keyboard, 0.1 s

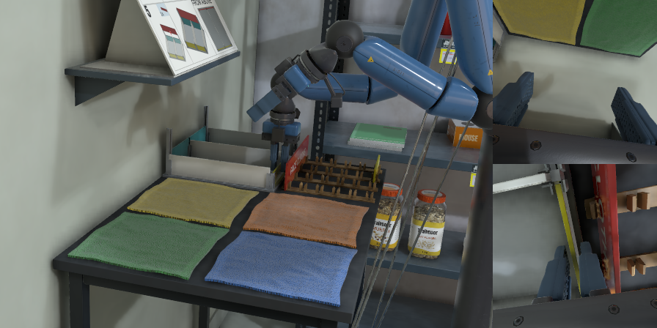R 117 529 1710, 0 100 0, 96 0 -26, 16. L 49 298 1361, -68 70 19, -27 -1 -96, 94. Base. Camera 1395, 2 30 96, 100 -6 0

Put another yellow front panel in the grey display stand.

R> r11
